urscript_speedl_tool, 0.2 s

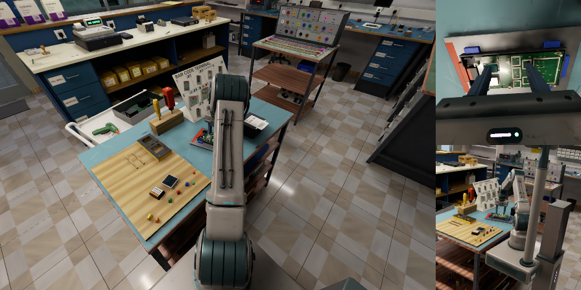R -8 647 740, -4 100 2, 92 4 -40, 60. Base. Camera 705, 0 71 71, 100 0 0

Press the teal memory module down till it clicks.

speedl(in_tool([0.008, 0.001, 0.033, 0.00, 0.00, 0.00]), a=5)
rq_move(117)
set_base([0.000, 0.000, 0.00])
